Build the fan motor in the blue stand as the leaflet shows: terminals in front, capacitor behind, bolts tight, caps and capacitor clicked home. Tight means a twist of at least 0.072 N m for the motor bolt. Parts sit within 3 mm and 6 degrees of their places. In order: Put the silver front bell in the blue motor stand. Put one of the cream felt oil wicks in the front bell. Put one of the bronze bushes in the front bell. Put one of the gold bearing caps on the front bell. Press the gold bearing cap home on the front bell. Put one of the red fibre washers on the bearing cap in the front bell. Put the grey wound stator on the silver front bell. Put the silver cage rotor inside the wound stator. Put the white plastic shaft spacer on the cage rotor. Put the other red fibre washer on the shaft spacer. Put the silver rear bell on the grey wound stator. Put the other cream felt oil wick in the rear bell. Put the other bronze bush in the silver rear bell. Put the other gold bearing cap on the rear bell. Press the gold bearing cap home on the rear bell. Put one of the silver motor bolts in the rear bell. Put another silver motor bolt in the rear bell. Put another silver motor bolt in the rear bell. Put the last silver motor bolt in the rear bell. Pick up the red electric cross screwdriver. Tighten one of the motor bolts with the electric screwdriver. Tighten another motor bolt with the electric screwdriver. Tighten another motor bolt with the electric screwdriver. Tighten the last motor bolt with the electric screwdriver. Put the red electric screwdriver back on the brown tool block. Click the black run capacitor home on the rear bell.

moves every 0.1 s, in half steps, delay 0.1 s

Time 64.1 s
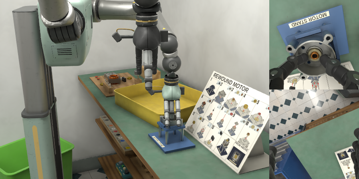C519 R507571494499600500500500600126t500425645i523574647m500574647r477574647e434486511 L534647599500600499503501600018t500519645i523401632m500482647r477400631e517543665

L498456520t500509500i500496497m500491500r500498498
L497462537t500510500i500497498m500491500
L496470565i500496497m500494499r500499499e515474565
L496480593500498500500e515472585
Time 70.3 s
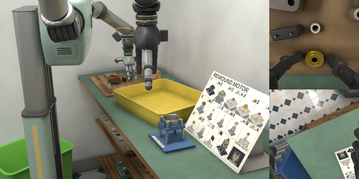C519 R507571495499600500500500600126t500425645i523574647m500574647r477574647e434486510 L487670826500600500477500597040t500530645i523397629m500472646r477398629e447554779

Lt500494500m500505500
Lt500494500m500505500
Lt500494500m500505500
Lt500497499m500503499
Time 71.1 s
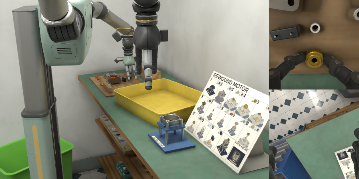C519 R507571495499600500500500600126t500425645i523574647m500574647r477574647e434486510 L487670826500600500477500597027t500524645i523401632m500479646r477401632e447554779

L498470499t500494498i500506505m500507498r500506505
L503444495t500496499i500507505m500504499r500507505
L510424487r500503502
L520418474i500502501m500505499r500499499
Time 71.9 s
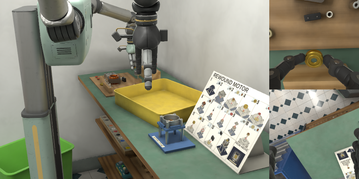C519 R507570495499600500500500600126t500425645i523574647m500574647r477574647e434486510 L497646815500600500478500597028t500524645i523411640m500478646r477409638e439546780

L581466406t500493498i500504502m500511497r500507504
L582476404t500494498i500504502m500509497
L585484404t500496499m500505498r500503502e562508493
L585490404i500500499r500499499e572506489
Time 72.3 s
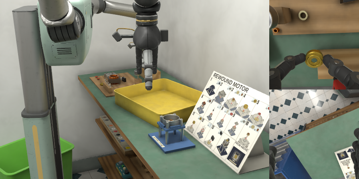C519 R507571495499600500500500600126t500425645i523574647m500574647r477574647e434486510 L515640795500600500478500597027t500524645i523415642m500479646r477416642e449547779

L587492403t500497499i500497498r500496498
L582494404i500496498m500506499r500495497
L581494402i500496498e586506472
L580494396e588490466
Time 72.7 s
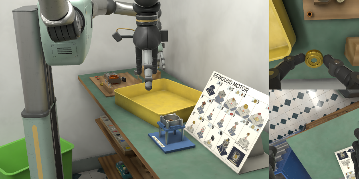C519 R507571495499600500500500600126t500425645i523574647m500574647r477574647e434486510 L534639774500600500477500597028t500524645i523412640m500478646r477413640e466549774

L575494393i500498499r500498499e588474461
Re506502501 L565494390e585466455
Re506502501 L555494386e581462450
L547494384e574466449
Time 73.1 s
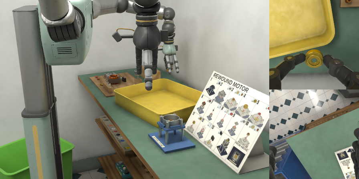C519 R507571495499600500500500600126t500425645i523574647m500574647r477574647e434486510 L550638751500600501477499597028t500524645i523410639m500478647r477410639e484542765

Re503498502 L537496378e569484446
L526498374e562492446
L516500375e557490443
L510496369e556486440
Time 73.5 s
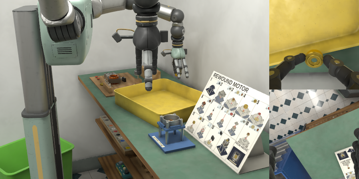C519 R507571495499600500500500600126t500425645i523574647m500574647r477574647e434485510 L557637724500600501477499597028t500524645i523410639m500478647r477410639e497538753

L497500375
L490498371
L478504371e545500436
L475500376e544484426
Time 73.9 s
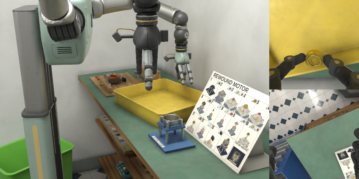C519 R507571495499600500500500600126t500425645i523574647m500574647r477574647e434485510 L557638696501600501477499597028t500524645i523410639m500478647r477410639e507538740

L470500378e541490422
L467500374499500502500
L470500378
L470502378e533504413
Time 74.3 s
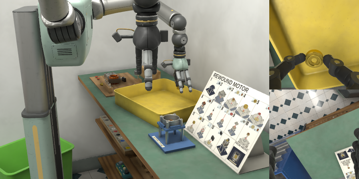C519 R507571494499600500500500600126t500425645i523574647m500574647r477574647e434486511 L551638672500600501477499597028t500524645i523410639m500478647r477410639e514537727

L468502377e529490399
L468500377e523494393
L467500374e517506389
L468502377e509510389
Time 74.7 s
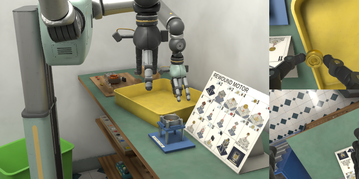C519 R507571494499600500500500600126t500425645i523574647m500574647r477574647e434486510 L544639641500600501477499597028t500524645i523410639m500478647r477410639e521537701

L468500377
L469500380e494504385
L469500387e485496387
L474500406e480498400
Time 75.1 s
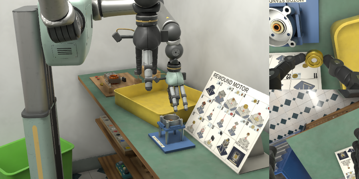C519 R507571494499600500500500600126t500425645i523574647m500574647r477574647e434485510 L538639615500600501477499597028t500524645i523410639m500478647r477410639e520537676

L480500428
L487498451
L492498474
L494500490
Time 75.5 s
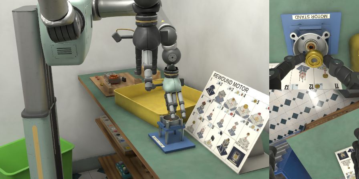C519 R507571494499600500500500600126t500425645i523574647m500574647r477574647e434485510 L534639600500600501477499597028t500524645i523410639m500478647r477410639e516538665

hold
hold
hold
hold
hold
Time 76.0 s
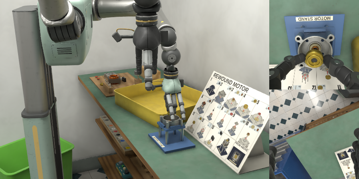C519 R507571494499600500500500600126t500425645i523574647m500574647r477574647e434485510 L534640599501600501477500597028t500524645i523410639m500478647r477410639e516538664

L497496505
L496496507
hold
hold
hold
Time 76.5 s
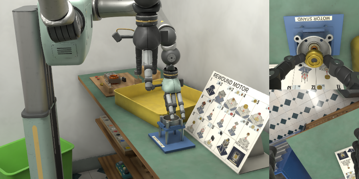C519 R507571494499600500500500600126t500425645i523574647m500574647r477574647e434485510 L534639599501600501477500597028t500524645i523410639m500478647r477410639e517538665

L497506501501500498500
L497512501500500496500
L496518502499500495500
L496520502499500495500
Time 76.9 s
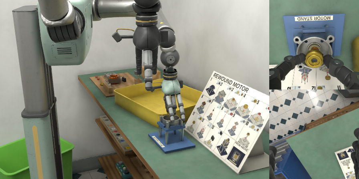C519 R507571494499600500500500600126t500425645i523574647m500574647r477574647e434485510 L534642599503600501477500597028t500524645i523410639m500478647r477410639e517540665

L496518502500500496500
L497514501
L497510501
L498506503
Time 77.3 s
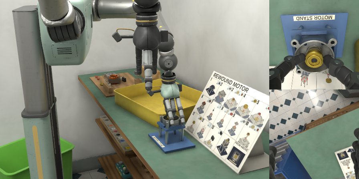C519 R507571494499600500500500600126t500425645i523574647m500574647r477574647e434485510 L534646599505600501478500597028t500524645i523410639m500478647r477410639e516542664

L498502503
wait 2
Lt500498500m500505499
Lt500499500m500502500
Lt500501500m500499500
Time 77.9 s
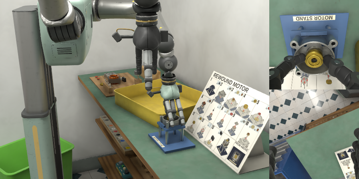C519 R507571494499600500500500600126t500425645i523574647m500574647r477574647e434485510 L534646599505600501478500597028t500524645i523410639m500478647r477410639e516542664

hold
Lt500502500m500498500
hold
Lt500504500m500496500
Lt500505500
Lt500506500m500495500
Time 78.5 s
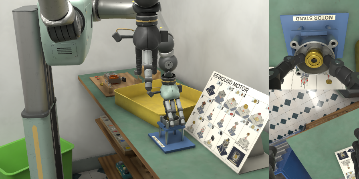C519 R507571494499600500500500600126t500425645i523574647m500574647r477574647e434485510 L534646599505600501478500597029t500525644i523410639m500478646r477410639e516542664

Lm500494501
Lt500506501
Lt500506501m500493501
Lt500507501m500492501
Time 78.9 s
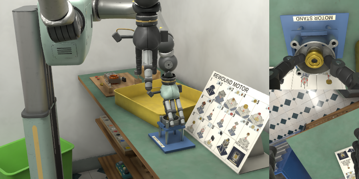C519 R507571494499600500500500600126t500425645i523574647m500574647r477574647e434485510 L534646599505600501477501597030t500525644i523410639m500478646r477410639e516542664

Lm500492502
Lt500508502m500491502
Lm500490502
Lt500509502
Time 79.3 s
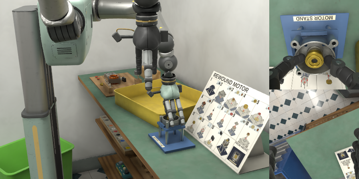C519 R507571494499600500500500600126t500425645i523574647m500574647r477574647e434485510 L534646599505600500477501597030t500526644i523410639m500478646r477410639e516542664

L498498503m500489503
Lt500509502m500488503
L498496503t500510502
Lm500487503
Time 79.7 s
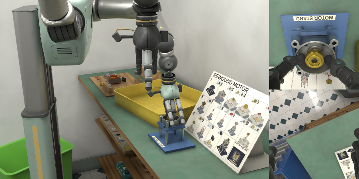C519 R507571494499600500500500600126t500425645i523574647m500574647r477574647e434485510 L534646599505600500477501597031t500526644i523410639m500477646r477410639e517542664

L498498503500500500500m500487502
Lm500487502
Lt500511502m500486502
Lt500504501i500487490m500494501r500487490
Lt500497500i500488491m500505499r500488491
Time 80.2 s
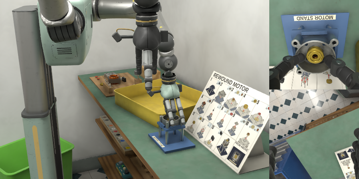C519 R507571494499600500500500600126t500425645i523574647m500574647r477574647e434485510 L534646599505600500477501597032t500526645i523410639m500477646r477410639e517542665

Lt500489497i500495496m500517494r500495496
Lt500482494i500503503m500528489r500503502
L497496501t500501500i500498498m500496501r500497497
L497490501500500504500t500506502
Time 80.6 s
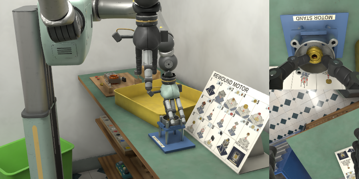C519 R507571495499600500500500600126t500425645i523574647m500574647r477574647e434485510 L534646599505600500477501597003t500516642i523402634m500495640r477403634e517542664

L499486502500500507500
L499490502
Li500499499m500497501
hold
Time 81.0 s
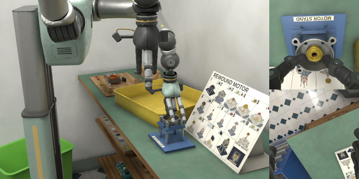C519 R507571494499600500500500600126t500425645i523574647m500574647r477574647e434485510 L534644599502600501477500597028t500524645i523398630m500478646r477398629e516541664

Lt500502500m500499500
L500496493t500505500m500496500
L504492481t500508500m500492500
L507492472
L508496467500500500500t500505500
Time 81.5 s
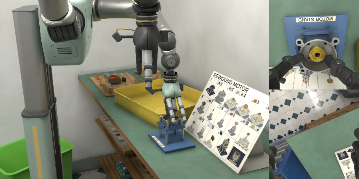C519 R507571495499600500500500600126t500425645i523574647m500574647r477574647e434485510 L535643596502600501478500597038t500529645i523398629m500472647r477397629e515541660

L505506475
L504516486499500502500
L500520496
L499518502500500500500
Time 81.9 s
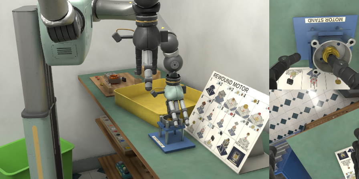C519 R507571494499600500500500600126t500425645i523574647m500574647r477574647e434485510 L536645591500600501477499597045t500532645i523398629m500469647r477397629e513544655

L496514502
L498520503
L497524501t500501501
L497530501
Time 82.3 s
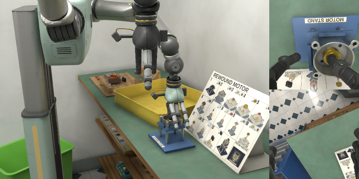C519 R506571495499600500500500600126t500425645i523574647m500574647r477574647e434485510 L536647591500600502477498597044t500531644i523398629m500469647r477397629e511545652

L497530501t500502502
hold
L497522501t500503503
L497514501
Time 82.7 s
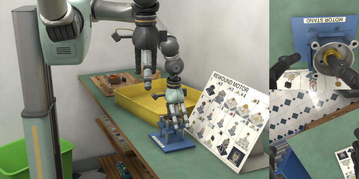C519 R506571495499600500500500600126t500425645i523574647m500574647r477574647e434485510 L536647591500600504477496597044t500531643i523398629m500469647r477397629e511546651

L497502501t500503504
L496490502t500503503
L498488503
hold
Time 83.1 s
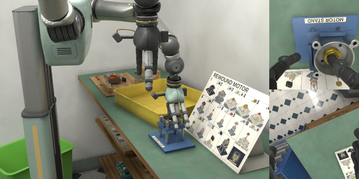C519 R507571494499600500500500600126t500425645i523574647m500574647r477574647e434485510 L536646591500600502478498597047t500534646i523398629m500469647r477397629e512544654

Lt500499499
hold
L496498502
L496486502t500499499
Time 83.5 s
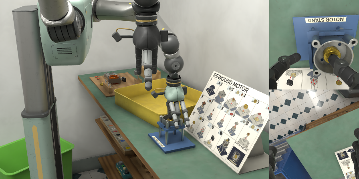C519 R507571494499600500500500600126t500425645i523574647m500574647r477574647e434485510 L536645591500600501478499597046t500533646i523398629m500469647r477397629e513544655

L496470502
L498456503
L498450503
L498464503
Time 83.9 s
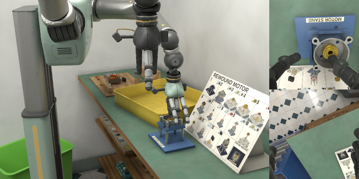C519 R507571494499600500500500600126t500425645i523574647m500574647r477574647e434485510 L536638591501600501477499597045t500533645i523398629m500469647r477397629e513539656

L497482501e495484492
hold
hold
hold
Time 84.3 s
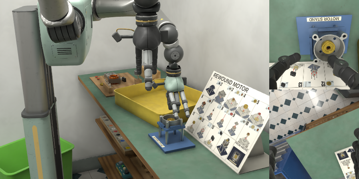C519 R507571494499600500500500600126t500425645i523574647m500574647r477574647e434485510 L536635591501600501478499597045t500532645i523398629m500469647r477397629e513537656

B500500506
B500500518
B500500534
B499501549
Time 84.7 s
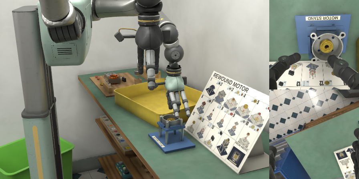C519 R512571497499600500496499600126t500425645i523574647m500574647r477574647e440485512 L537635595501600501474499597045t500532645i523398629m500469647r477397629e512537661

B499501560
B499501567
B500500569
B500500568
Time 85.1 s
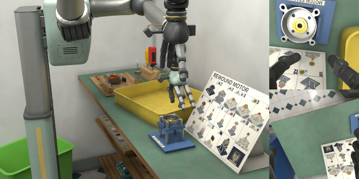C519 R535571518499600500478500598126t500425645i523574647m500574647r477574647e463485519 L542635619500600501457499590045t500532645i523398629m500469647r477397629e504537679

B499500562
B499501551
B500501536
B500500521
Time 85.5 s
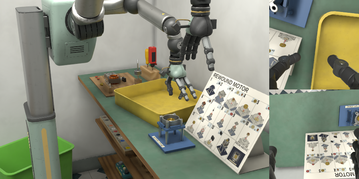C519 R552571538498600500463500593126t500425645i523574647m500574647r477574647e478485526 L543635639500600501443499582045t500532645i523398629m500469647r477397629e497537690

hold
hold
hold
hold
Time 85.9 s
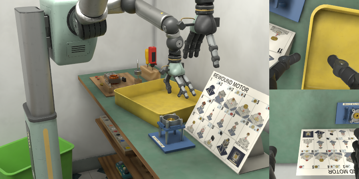C519 R555571543499600500460500592126t500425645i523574647m500574647r477574647e481485528 L543635643500600501440499580045t500533645i523398629m500469647r477397629e495537693

hold
L488498521t500498500m500501500
L475496539500502500500t500495500m500505500
L462494561500506500500
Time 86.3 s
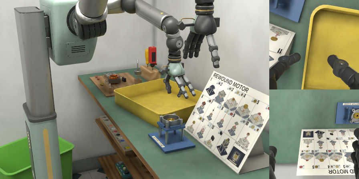C519 R555571543499600500460500592126t500425645i523574647m500574647r477574647e482485528 L541635646500600501440499580045t500532645i523398629m500469647r477397629e495536699

L452494578500508500500t500495500m500505500
L443496597500508500500t500495500m500505500e479482606
L438496605500510500500t500495500m500505500
L436498609500512500500t500495499i500501501m500508498r500501501
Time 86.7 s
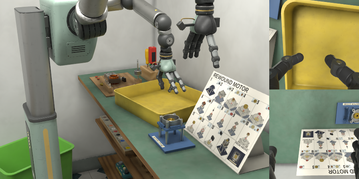C519 R555571543499600500460500592126t500425645i523574647m500574647r477574647e481485528 L531634664500600501445499584033t500526645i523398629m500476647r477397629e491533722

L435500610500514500500t500482494i500504504m500525490r500504504
L435502610500514500500t500497499i500499500m500503499r500500501e447486599
L434502612500514500500t500501501m500495502r500499499e438482593
L435504610500516500500
